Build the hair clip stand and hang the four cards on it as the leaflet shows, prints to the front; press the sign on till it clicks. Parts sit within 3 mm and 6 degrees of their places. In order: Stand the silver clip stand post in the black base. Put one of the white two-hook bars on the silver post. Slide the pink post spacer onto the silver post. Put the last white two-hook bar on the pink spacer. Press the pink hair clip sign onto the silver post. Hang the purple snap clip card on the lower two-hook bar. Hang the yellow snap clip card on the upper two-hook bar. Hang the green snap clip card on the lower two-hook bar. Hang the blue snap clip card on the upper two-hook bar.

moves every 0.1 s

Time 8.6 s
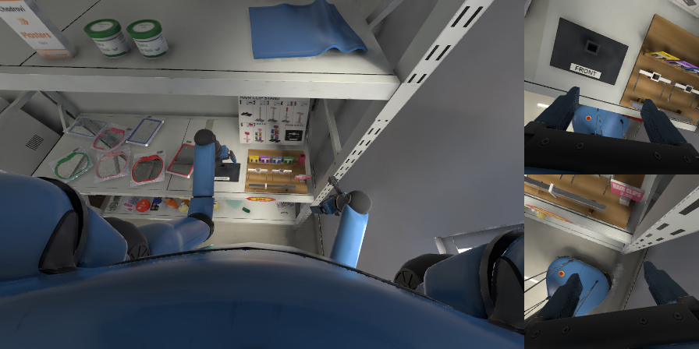C560 R567683318486594531589498547094e550648227 L456683371512598516598486511094e449645285

R500500500500500500460
R493503502501496501460 L500505494501500500500
R481508505502491503460 L500512486502499501500
R465514506503484506500 L499520474504499501500
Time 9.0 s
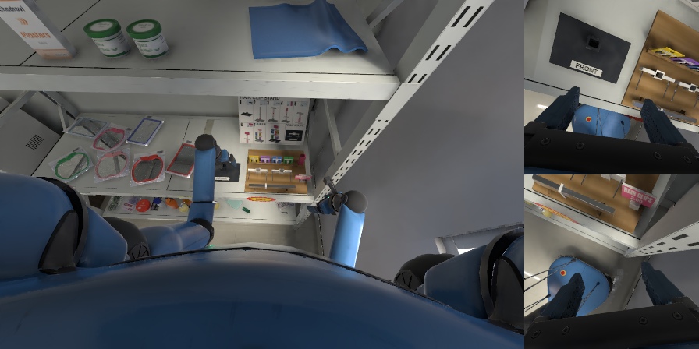C560 R561685319480593531584500555080e550648226 L456687367511598518598486511094e449647280

R451519507505477509460 L499527461507499501500
R444521504506474510461 L498528452508498502500
R442521500507475511500 L498524447508498502500
R451517497506480510500 L497518444509499502500
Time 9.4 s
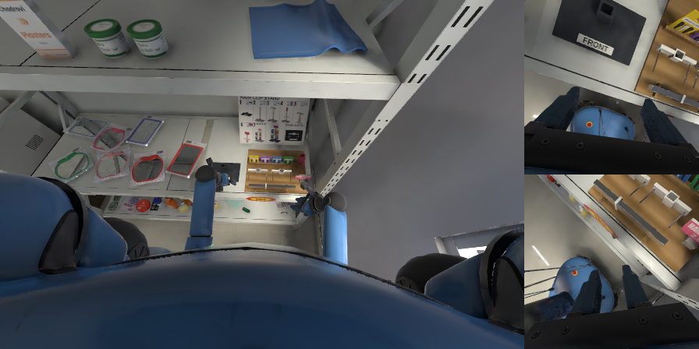C560 R537695321456585527558504582034e553648226 L455698346508595530598487512094e449650253

R465512496504486508500 L496512443509500503500
R480506497502492505500 L496503442509500503500
R493502499501497502500 L496496442509500502500
L495488444509500503500
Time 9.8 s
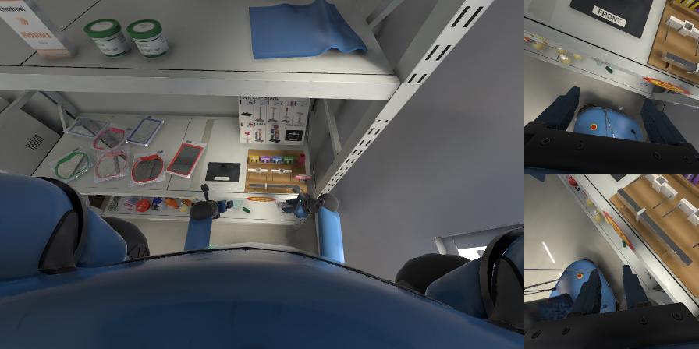C560 R530697320448582524549505587034e555648226 L452699320505590543599490510094e448642219

R500499500 L495482448509500503500
L496481458508500502500
L497484472505500501500
L499491486503501501500
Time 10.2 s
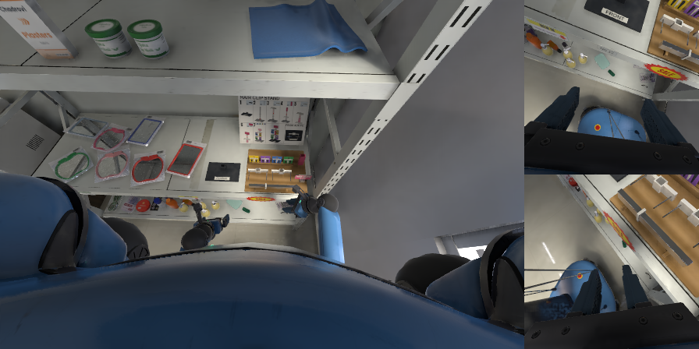C560 R530697321448582525549505587034e555648227 L451691304502585552599492509094e446627196

L500497496
hold
R500500500
hold
